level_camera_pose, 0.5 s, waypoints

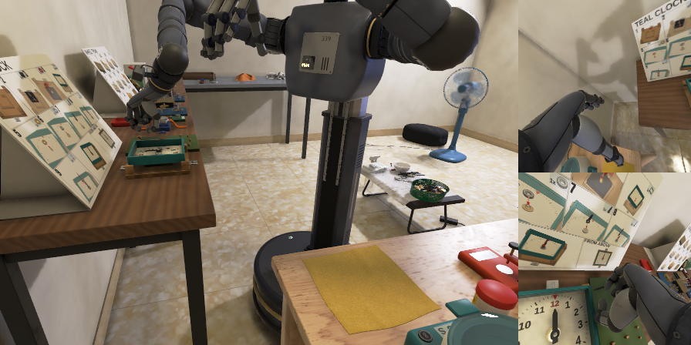R -309 239 801, 0 100 0, -92 0 38, 9, tips 18 29 107, 18 64 108, 7 43 74, -10 41 66, -22 38 59. L -35 13 525, 0 100 0, 69 0 72, 96, tips 15 12 123, 21 -106 124, 4 -106 125, -13 -107 122, -28 -104 102. Base. Camera 1166, 1 40 92, 100 -2 0
R423560450500600500408500538009t500500500i500500500m500500500r500500500l500500500 L491503381500600500569500572096t500500500i500500500m500500500r500500500l500500500 B500500500

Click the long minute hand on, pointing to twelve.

R414562461500600500402500481010l501499499
